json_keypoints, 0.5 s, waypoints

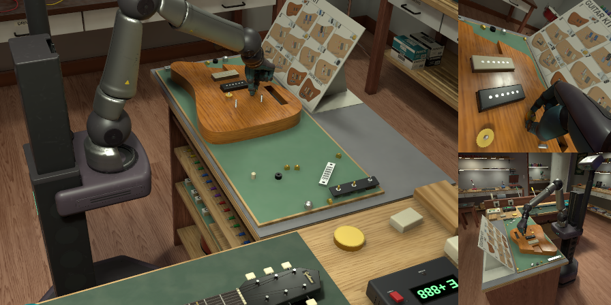R 537 115 928, -1 0 -100, 74 68 -1, 6, tips 14 31 125, 15 62 126, 7 44 64, -10 42 56, -22 41 52. Base. Camera -184 -1321 1831, 33 74 -58, 92 -39 2
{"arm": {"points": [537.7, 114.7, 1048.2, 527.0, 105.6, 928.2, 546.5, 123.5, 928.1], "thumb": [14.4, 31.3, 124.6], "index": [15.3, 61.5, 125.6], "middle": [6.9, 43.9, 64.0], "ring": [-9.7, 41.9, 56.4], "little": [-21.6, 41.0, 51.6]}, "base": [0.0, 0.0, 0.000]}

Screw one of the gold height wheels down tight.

{"arm": {"points": [535.2, 115.6, 1046.5, 525.5, 114.6, 926.5, 545.5, 115.5, 926.5], "thumb": [17.2, 40.7, 122.5], "index": [16.4, 53.1, 123.1], "middle": [6.9, 44.6, 63.3], "ring": [-9.8, 41.8, 56.2], "little": [-21.3, 40.9, 51.7]}, "base": [-0.1, -0.1, 0.000]}
